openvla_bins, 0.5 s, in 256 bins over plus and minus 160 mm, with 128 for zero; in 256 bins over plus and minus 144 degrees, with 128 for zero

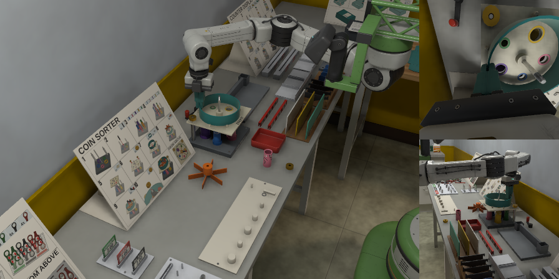R -35 -131 1697, 1 78 63, 98 13 -18, 3. Base. Camera 1098, -1 -78 -62

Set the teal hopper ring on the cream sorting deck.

127 131 130 128 128 128 50 128 128 128
